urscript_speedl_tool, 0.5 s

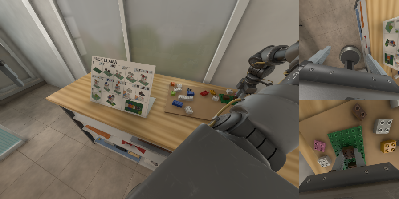R 590 450 497, 0 100 0, -32 0 -95, 31. L -484 186 243, 0 100 0, 78 0 63, 110. Base. Head -39 43. Camera 489, 0 68 73, 100 0 0

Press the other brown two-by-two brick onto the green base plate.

speedl(in_tool([-0.001, 0.000, 0.019, 0.00, 0.00, 0.00]), a=5) # right
rq_move(254) # right
speedl(in_tool([0.000, 0.000, 0.000, 0.00, 0.00, 0.00]), a=5) # left
rq_move(0) # left
set_base([0.000, 0.000, 0.000])
set_head([0.00, 0.00])
